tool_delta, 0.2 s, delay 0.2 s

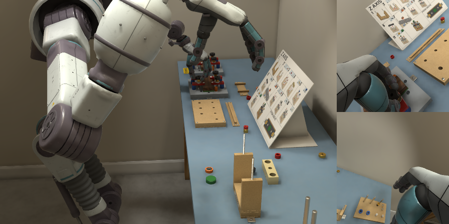R 120 345 1015, 1 100 1, 97 -1 -24, 119, tips 21 -14 152, 30 130 154, 6 130 155. L 119 801 2125, -1 100 0, -97 -1 24, 23, tips 21 -37 153, 34 -79 154, 9 -81 154. Base. Camera 1696, -1 42 91, 100 3 0

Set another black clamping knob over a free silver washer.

R500500500t500500500i500500500m500500500 L499502501499500552485t501490497i499504499m500504499 B500500500
